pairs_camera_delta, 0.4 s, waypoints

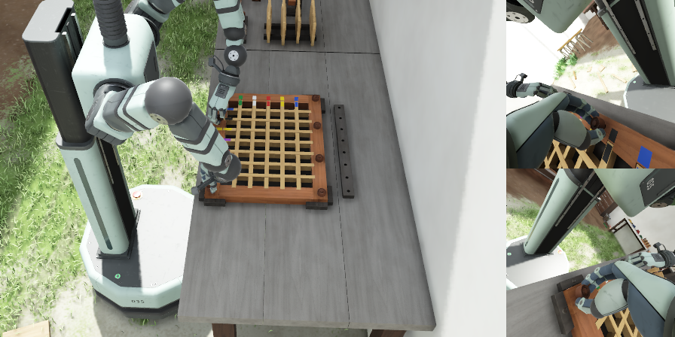R -118 47 1418, -2 65 76, -40 -70 59, 17, tips 12 24 104, 21 54 106, 6 53 104, -8 35 50. L -108 -161 1596, -1 64 77, 45 -69 57, 17, tips 12 -25 104, 20 -54 105, 5 -54 104, -9 -36 47. Base. Camera 1160, 1 -65 -76

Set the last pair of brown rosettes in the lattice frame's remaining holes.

R: position x=+2 y=-4 z=+7 grip=-15 thumb thumb_x=+1 thumb_y=+8 thumb_z=-2 index index_x=-1 index_y=-7 index_z=-2 middle middle_x=+0 middle_y=-2 middle_z=-1 ring ring_x=+0 ring_y=+1 ring_z=-2 | L: position x=+0 y=+5 z=+0 grip=-15 thumb thumb_x=+2 thumb_y=-15 thumb_z=-5 index index_x=-1 index_y=+10 index_z=-3 middle middle_x=+0 middle_y=+6 middle_z=-2 ring ring_x=+0 ring_y=+1 ring_z=+0 | base forward=+0 left=+0 turn_left=+0.0
